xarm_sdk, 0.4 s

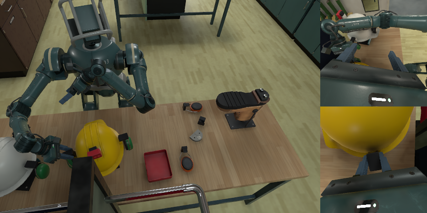R 539 -130 178, -10 54 -84, 98 21 2, 32. L 344 -110 370, 16 -79 -59, -93 7 -35, 92. Base. Camera 1004 188 1087, -60 13 -79, 16 99 4
right.set_servo_cartesian([539.0, -130.2, 177.5, 178.5, -33.3, 103.1])
right.set_gripper_position(246)
left.set_servo_cartesian([344.4, -110.3, 370.4, -148.9, -46.7, -117.9])
left.set_gripper_position(713)
base.move(0.0, 0.0, 0.0)

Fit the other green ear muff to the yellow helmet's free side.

right.set_servo_cartesian([538.4, -126.4, 156.9, 179.8, -32.0, 102.4])
right.set_gripper_position(0)
left.set_servo_cartesian([346.8, -109.8, 369.8, -149.1, -46.9, -117.7])
base.move(0.0, 0.1, 0.0)
